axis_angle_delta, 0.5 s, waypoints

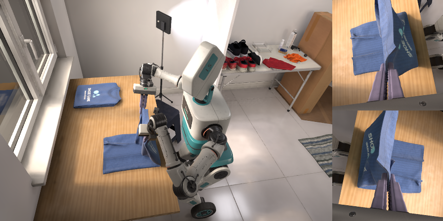R 398 -86 1024, 18 37 -91, 98 -1 19, 5. L 398 134 1024, 17 -37 -91, -98 0 -19, 4. Base. Camera 475 895 1951, -16 -71 -68, -98 18 5

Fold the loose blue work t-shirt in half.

right position: 6.0 -0.1 -3.8; rotation: -0.01 1.00 0.07 4.1; gripper: 0.0
left position: 6.0 -0.2 -3.9; rotation: -0.03 1.00 0.00 4.4; gripper: 0.0
base: 0.0 0.0 0.0
